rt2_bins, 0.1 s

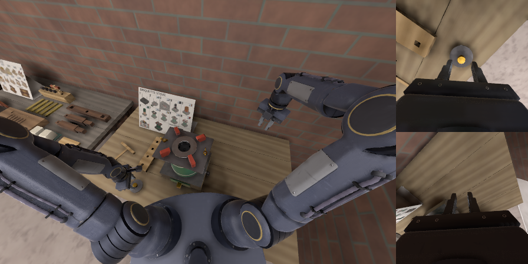R 427 -344 1106, 0 -1 -100, -79 -61 1, 26. L 274 338 852, 0 -1 -100, -99 -14 0, 46. Base. Camera 45 -4 1592, 60 -4 -80, -6 -100 0

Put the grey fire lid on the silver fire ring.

0 128 128 128 128 128 128 194 128 128 127 128 128 128 147 128 128 128
